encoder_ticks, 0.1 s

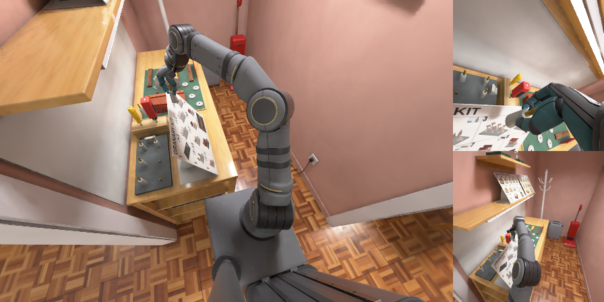R joints 17 37 58 64 -19 59 -19, 558 219 337, -1 -1 -100, 65 76 -1, 15, tips 14 24 105, 17 52 105, 3 51 106. Torso joints 577. Base. Head -15 58. Camera 7 141 714, 51 -14 -85, -26 -97 0
2242,2467,2710,2776,1828,2720,1829,15,14,24,105,17,52,105,3,51,106,577,0,0,2048,1878,2707

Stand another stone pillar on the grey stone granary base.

2016,2526,2595,2575,1724,2776,2006,0,14,34,102,17,46,103,4,47,104,576,0,0,2048,1878,2707
